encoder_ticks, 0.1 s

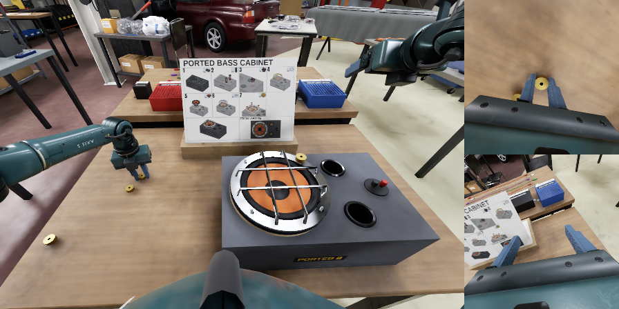R joints 122 70 -105 114 -120 66 61, 555 -347 377, 82 -12 -56, -16 -99 -2, 90. L joints 76 37 -94 58 -93 72 36, 577 309 15, 1 -1 -100, 25 -97 1, 24. Torso joints 383. Base. Head -2 43. Camera 112 -3 537, 74 -3 -68, -4 -100 0
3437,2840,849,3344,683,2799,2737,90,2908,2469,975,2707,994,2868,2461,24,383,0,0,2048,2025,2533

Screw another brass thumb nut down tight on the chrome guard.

3438,2841,849,3345,683,2800,2737,90,2917,2475,976,2719,995,2877,2467,16,383,0,0,2048,2025,2533
